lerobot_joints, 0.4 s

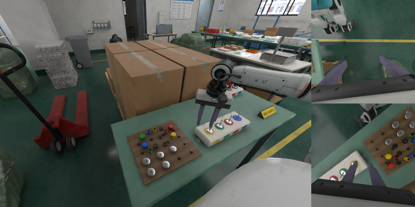R joints 75 94 -74 113 -89 90 -107, 340 -474 114, 0 -1 -100, 81 59 -1, 44. L joints 141 60 -124 101 -65 97 -144, 417 342 281, 0 0 -100, 0 100 0, 128. Torso joints 351. Base. Camera 141 -50 528, 66 -46 -59, -58 -82 0
{"right_j1.pos": 74.6, "right_j2.pos": 93.8, "right_j3.pos": -74.3, "right_j4.pos": 112.8, "right_j5.pos": -89.3, "right_j6.pos": 90.1, "right_j7.pos": -107.2, "right_grip.pos": 34, "left_j1.pos": 140.8, "left_j2.pos": 59.8, "left_j3.pos": -123.6, "left_j4.pos": 101.3, "left_j5.pos": -64.7, "left_j6.pos": 97.3, "left_j7.pos": -144.1, "left_grip.pos": 100, "t1.pos": 351.4, "forward.pos": 0.0, "left.pos": 0.0, "turn_left.pos": 0.0}

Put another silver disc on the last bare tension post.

{"right_j1.pos": 72.2, "right_j2.pos": 82.7, "right_j3.pos": -74.1, "right_j4.pos": 120.6, "right_j5.pos": -92.8, "right_j6.pos": 89.6, "right_j7.pos": -88.7, "right_grip.pos": 34, "left_j1.pos": 140.8, "left_j2.pos": 59.8, "left_j3.pos": -123.6, "left_j4.pos": 101.3, "left_j5.pos": -64.7, "left_j6.pos": 97.3, "left_j7.pos": -144.1, "left_grip.pos": 100, "t1.pos": 351.4, "forward.pos": 0.0, "left.pos": 0.0, "turn_left.pos": 0.0}
